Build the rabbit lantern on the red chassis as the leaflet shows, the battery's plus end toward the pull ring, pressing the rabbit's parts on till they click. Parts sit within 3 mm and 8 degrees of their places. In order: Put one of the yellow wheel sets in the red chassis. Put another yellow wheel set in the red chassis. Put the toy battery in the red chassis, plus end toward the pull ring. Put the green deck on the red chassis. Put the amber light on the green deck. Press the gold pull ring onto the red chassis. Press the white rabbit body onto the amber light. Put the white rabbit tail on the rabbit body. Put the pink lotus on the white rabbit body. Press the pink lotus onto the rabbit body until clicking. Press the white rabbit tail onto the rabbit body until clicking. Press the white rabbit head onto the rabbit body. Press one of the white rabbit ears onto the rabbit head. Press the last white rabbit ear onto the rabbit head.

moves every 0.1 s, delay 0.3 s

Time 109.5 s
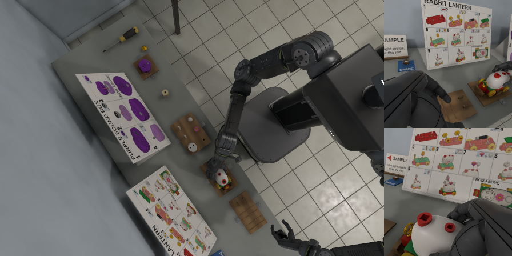C585 R535808220532581451417498444046t516510604i519569605m504569605r490568602l477564592e562774327 L593783172479565573588480544021t513484605i513437606m505464562r491466555l482467550e689729173

hold
hold
Rt502533491
hold
hold
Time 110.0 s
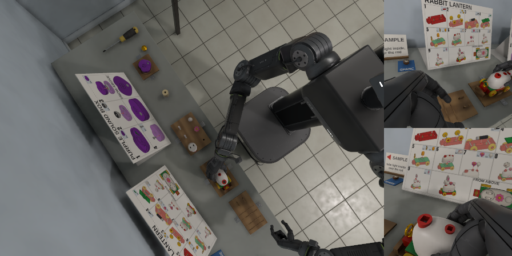C585 R535807220532581451417499444046t514511604i518569605m503569605r489568602l477563592e562774327 L592783171479565573588480544021t513484605i513437606m505464562r491466555l482467550e690729173

R501500501t501517497i499491499m500495499r500498500
R501501501t499500500i500500501m500499500r500500501l500501500
Rt500499500i500501500m500501500r500501500
Rt500499500i500501500m500502500r500502500l500502500
Rt501499500i500502500m500502500r500502499l500503500
R500498502t501498500i500503500m500503500r500503500l500503500
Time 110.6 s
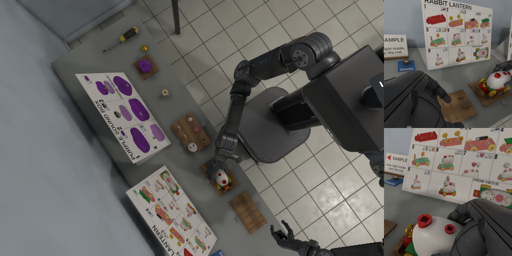C585 R535807220532581451417499444049t514509604i518570606m503570605r489569602l476564592e563774327 L592783171479565573588480544021t513484605i513437606m505464562r491466555l482467550e690729173

R499489504t500491500i500508500m500508500r500508500l501509500
R497479506t499491500i500508500m500509500r500508500l501511499
R495470509t499494500i500505500m500505500
R494464510i500501500m501500500l500506498e485492509
R493462512m500499500
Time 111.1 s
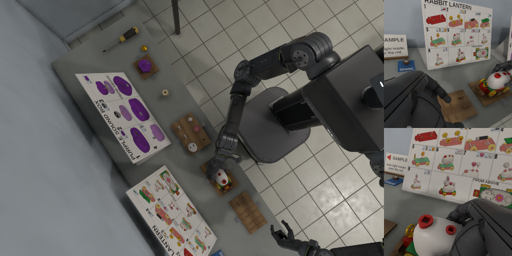C585 R535806221532581451417499444061t514503605i518576606m503577605r489576602l476572592e562773328 L592783171479565573588480544021t513484605i513437606m505464562r491466555l482467550e690729173

R494461511m500499500
R494466510
R496472508
R497482506
R499490504
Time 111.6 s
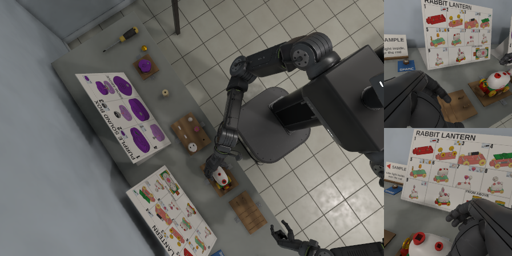C585 R533791224532581451417499445067t513499605i518579606m503579605r489579602l477580590e556770331 L592783171479565573588480544021t513484605i513437606m505464562r491466555l482467550e690729173

hold
hold
hold
hold
Rt500499500i499501500m500495499r500499500
